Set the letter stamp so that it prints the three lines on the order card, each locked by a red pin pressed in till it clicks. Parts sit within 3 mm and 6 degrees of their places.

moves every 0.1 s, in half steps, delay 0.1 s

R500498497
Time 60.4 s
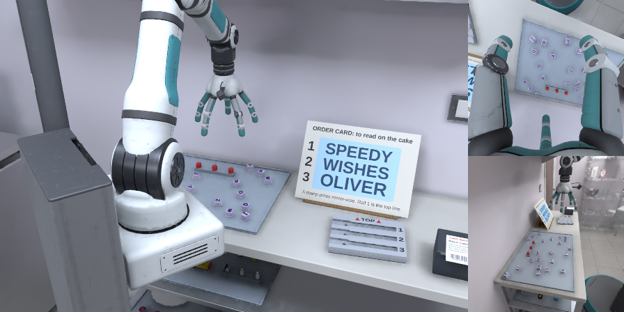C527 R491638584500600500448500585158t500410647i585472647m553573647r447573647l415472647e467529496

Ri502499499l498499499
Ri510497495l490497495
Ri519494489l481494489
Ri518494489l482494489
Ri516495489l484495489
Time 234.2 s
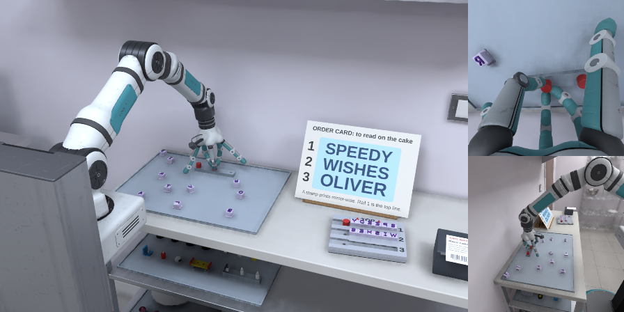C527 R478704644513599496495504600015t500485645i603466638m509513646r491513645l395465636e437587567

R524452473l506502504
R547460448l506502504
R568478426
R584492411i499500501l504502502
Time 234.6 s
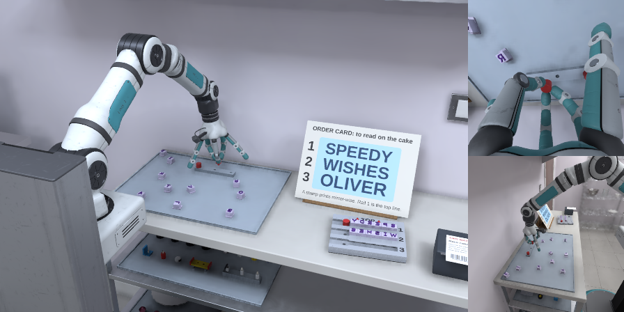C527 R484696639513599497495504600015t500485645i600467640m509513646r491513645l402468641e438580562

R590498405
R592498402t500510494l503501502
R592498402t500511494m494491495r505493496l504501502
R591498404t500510494m495492495
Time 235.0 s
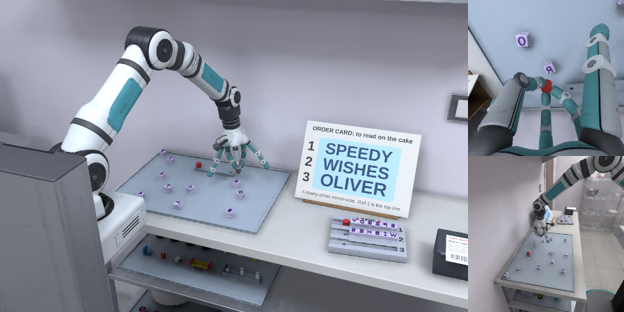C527 R502696619513599497495504600015t500485645i599468641m509513646r491513645l406470643e446575553

R589498402t500512493m494490494r506492495l502500501
R591498404t500510495m495491495r505494496l502501500
R591498404t500511494m494491494r506493495
R590498405t500510494r505494496l501501500
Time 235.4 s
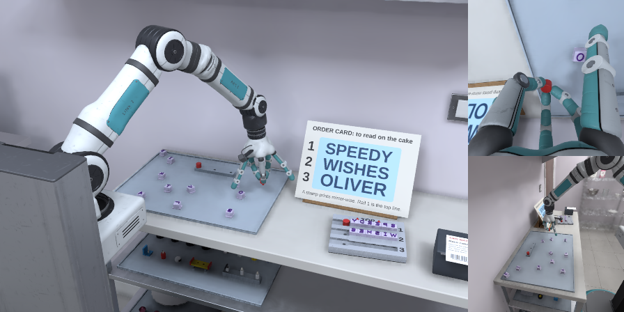C527 R525696596513599497495504600015t500485645i598468641m509513646r491513645l410471645e457573541

R588498404t500511494r505493496
R589498402t500510494
R591498404
R590498405
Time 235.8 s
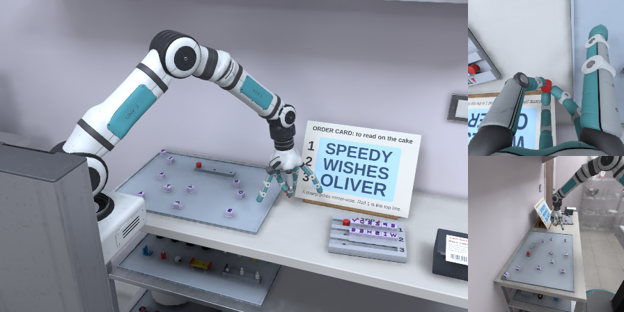C527 R542695578513599497495504600015t500485645i598468641m509513646r491513646l411471645e464575534

R587498406t500511494m494490494
R582498412t500510495m495491495r505494496
R574498418
R564498431t500511494m494490494r506493496
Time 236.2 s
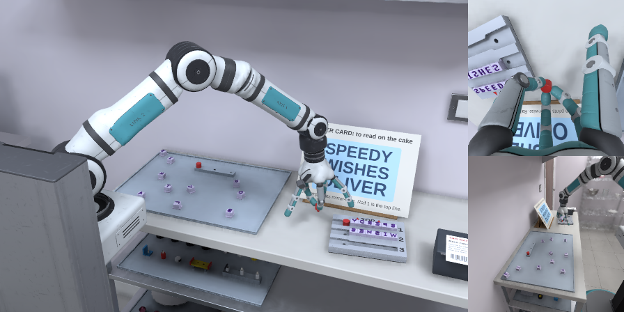C527 R561696558513599497495504600015t500485645i598468641m509513646r491513646l411471645e473580525

R552498442t500510494m494491494r505494496
R538502456
R525508469
R515518481
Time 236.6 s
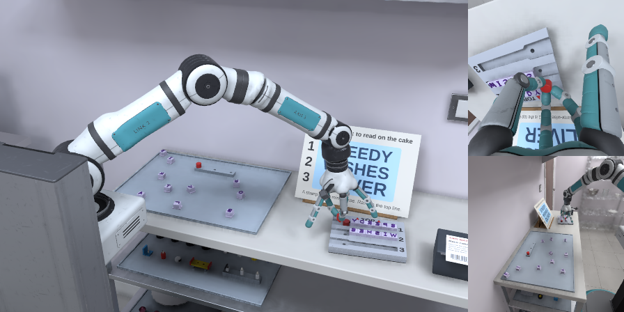C527 R574696545513599497495504600015t500485645i598468641m509513646r491513646l411471645e480586520

R508522491
R501520496
R500510497
R497506497
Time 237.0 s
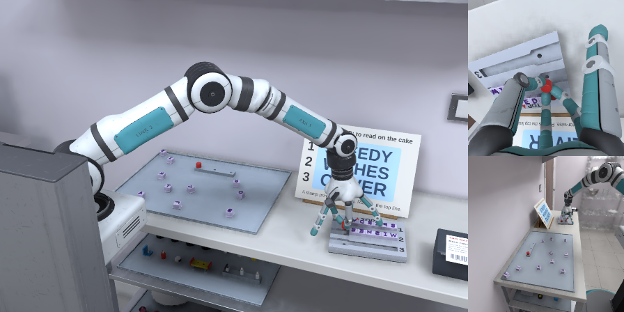C527 R576701543513599496495504600015t500485645i598468641m509513646r491513646l411471645e482590519

R497506497
R497504500
R497502500
R497500500
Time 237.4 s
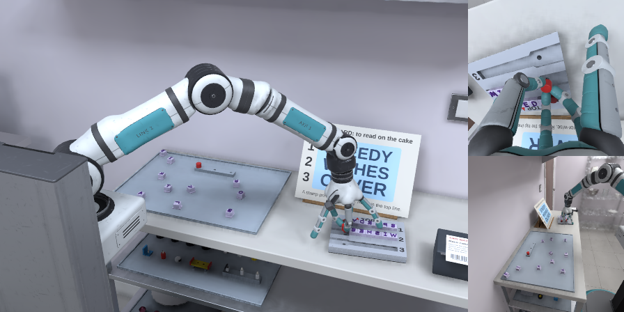C527 R576702542513599496495504600015t500485645i598468641m509513646r491513646l411471645e482591519

hold
R498498499
hold
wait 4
R494496501
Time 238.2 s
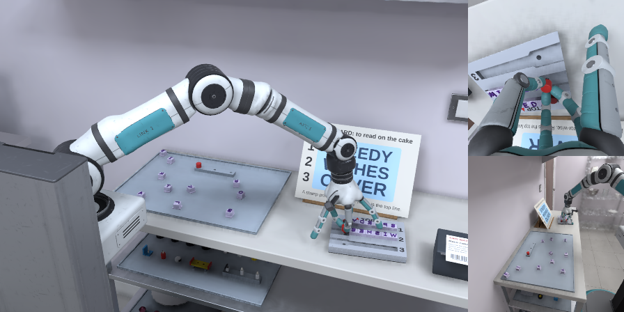C527 R576703543513599496495504600015t500485645i598468641m509513646r491513646l411471645e482591519

hold
hold
hold
R498500496504500501500
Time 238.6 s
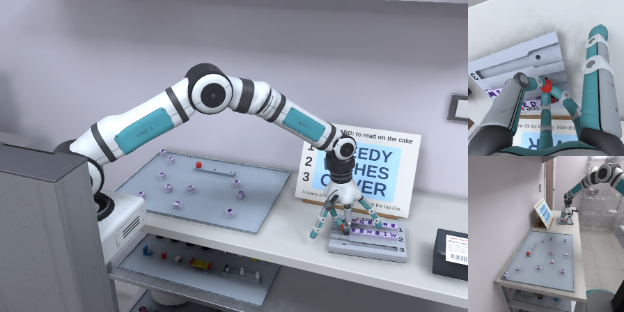C527 R576703543513599496495504600015t500485645i598468641m509513646r491513646l411471645e482590519

R499502494506500502500
R499504494
R498504499
R499502502
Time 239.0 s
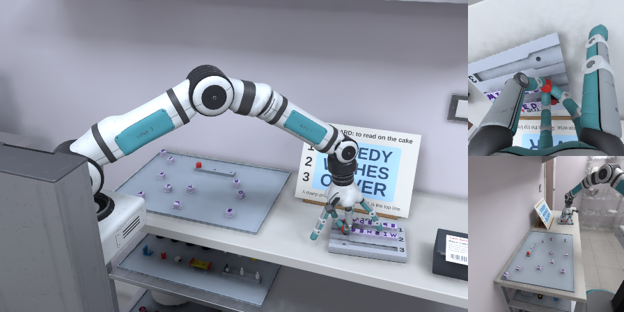C527 R576704542512599499495502600015t500485645i598468641m509513646r491513646l411471645e483591518

R500500503
R499502502
R496504499
R494506498t500510494m494490494r505494496
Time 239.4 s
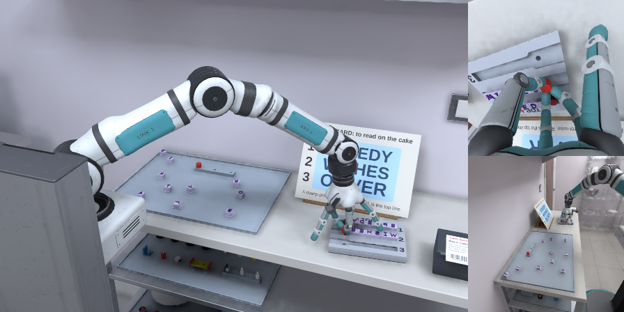C527 R576705542512599499495502600015t500486645i598468641m509513645r491513645l411471645e483592519

R494508498t500512493m493489493r506492495
Rt500514491m492487491r507491494
R496508499t500515491
hold
